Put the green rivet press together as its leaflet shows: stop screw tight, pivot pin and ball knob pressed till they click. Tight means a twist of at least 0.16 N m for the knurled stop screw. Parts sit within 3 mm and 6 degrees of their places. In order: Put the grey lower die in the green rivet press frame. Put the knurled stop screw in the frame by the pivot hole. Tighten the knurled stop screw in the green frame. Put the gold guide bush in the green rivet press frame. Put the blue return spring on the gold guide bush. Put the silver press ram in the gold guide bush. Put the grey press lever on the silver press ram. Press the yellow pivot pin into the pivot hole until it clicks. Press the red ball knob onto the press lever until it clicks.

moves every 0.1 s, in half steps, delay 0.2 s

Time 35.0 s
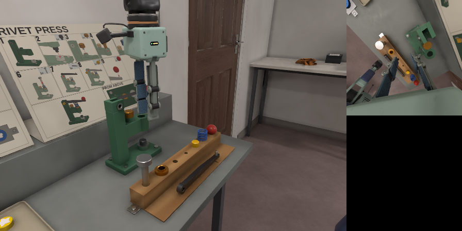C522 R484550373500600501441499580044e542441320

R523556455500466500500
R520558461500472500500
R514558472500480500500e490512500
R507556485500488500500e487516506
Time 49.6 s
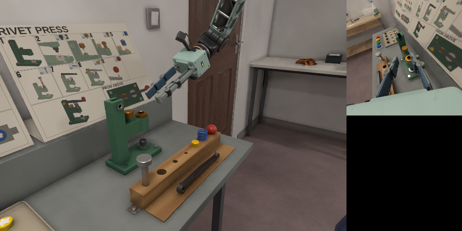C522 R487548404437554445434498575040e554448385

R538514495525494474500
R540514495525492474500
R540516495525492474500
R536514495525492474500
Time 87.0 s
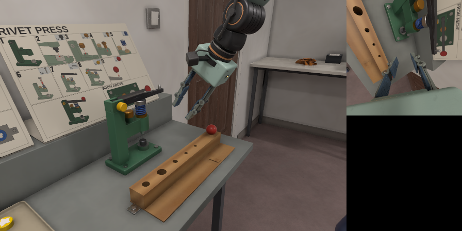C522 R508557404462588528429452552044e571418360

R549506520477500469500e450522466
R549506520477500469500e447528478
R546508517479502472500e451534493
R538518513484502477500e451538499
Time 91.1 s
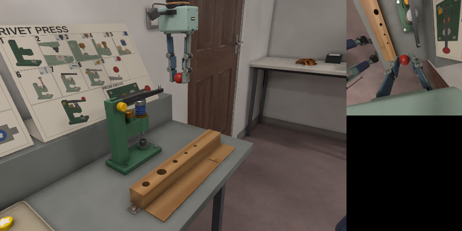C522 R496534416502600499419502559032e544438350

R469512504
R483524503
R494520501
hold
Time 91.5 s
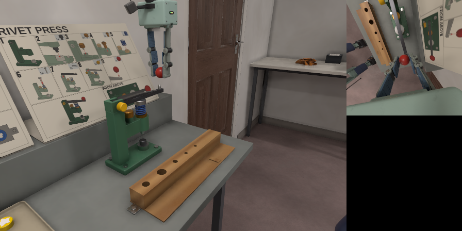C522 R486534417502600499419502559032e540444353

hold
hold
hold
R500508500
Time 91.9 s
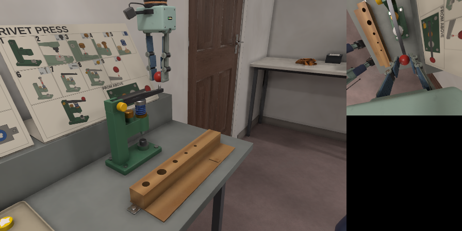C522 R486536417501600499419501559032e540444353

R500516500502500502500
R500518500
R500516500
R500516500
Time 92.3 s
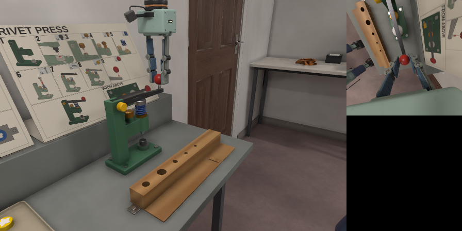C522 R486538417500600500419500559032e540444352

R500516500
R500514500
R500514500
R500516500
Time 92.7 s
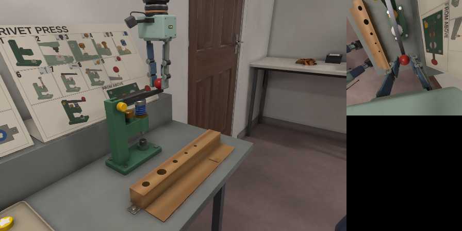C522 R486541417500600500419500559032e539445353

R500520500
R500522500
hold
hold
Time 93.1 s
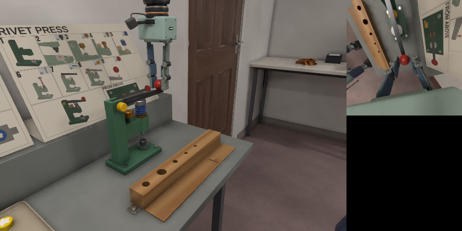C522 R486542417500600500419499559032e539446353

R500508500
R500498500
R500496500
hold
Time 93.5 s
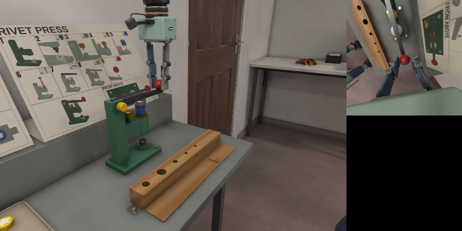C522 R486542417500600500419500559032e539446353

hold
R502498500500500500512
hold
R500498500
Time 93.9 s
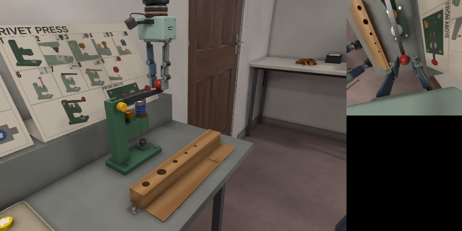C522 R486542417500600500419500559033e539446352

hold
hold
hold
R500482500
R500460500
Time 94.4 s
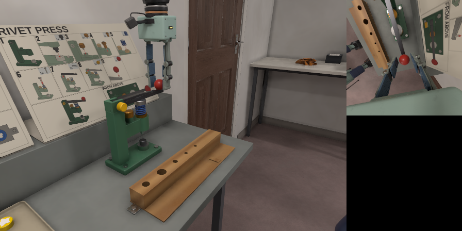C522 R486541417500600500419500559044e539446353

R503444496
R507438495
R517446487
R531460477
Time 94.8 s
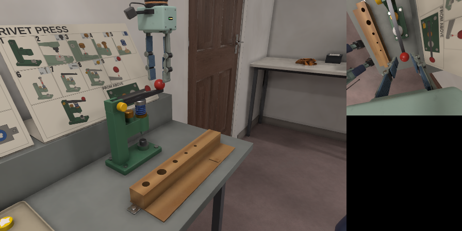C522 R486532417500600500419500559044e542441351

R545474466e537450468
R553482459
R545490466
R531494477e517480473
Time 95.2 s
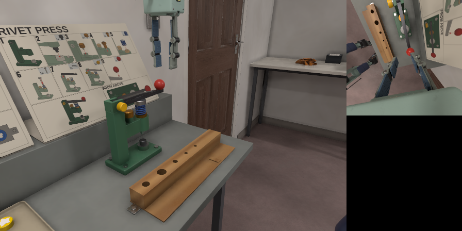C522 R494524411500600500419500559044e550431344

R516498489e505494483
hold
hold
hold
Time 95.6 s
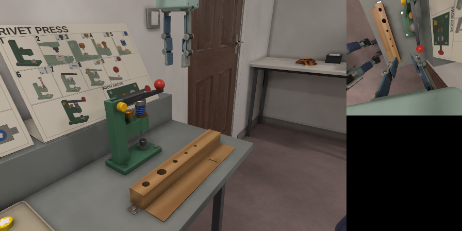C522 R500523406500600500419500559044e552428340

hold
hold
hold
hold
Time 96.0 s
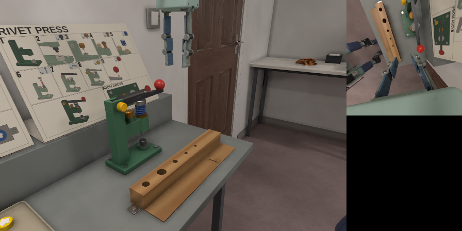C522 R500523407500600500419500559044e552428341

hold
hold
hold
hold
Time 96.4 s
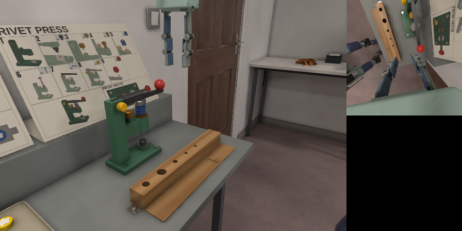C522 R500523407500600500419500559044e552428341

hold
hold
hold
hold
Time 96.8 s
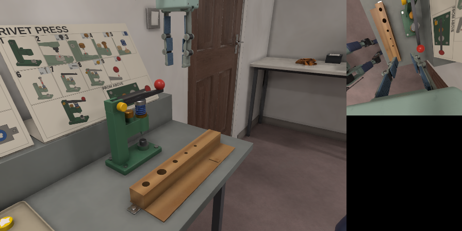C522 R500523407500600500419500559044e552428341

done
